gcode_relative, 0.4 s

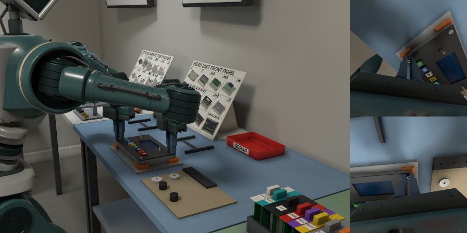R 430 -198 53, 0 0 -100, -6 -100 0, 8. L 366 30 52, -1 0 -100, 45 -89 -1, 8. Base. Camera -311 -1129 507, 61 75 -27, 78 -63 0

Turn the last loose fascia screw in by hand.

T1 G91 G1 X0.1 Y0.3 Z-0.1 A0.0 B-0.2 C-47.3 S0.0
T2 G91 G1 X0.7 Y0.1 Z-0.1 A-0.2 B-0.7 C-47.3 S0.0
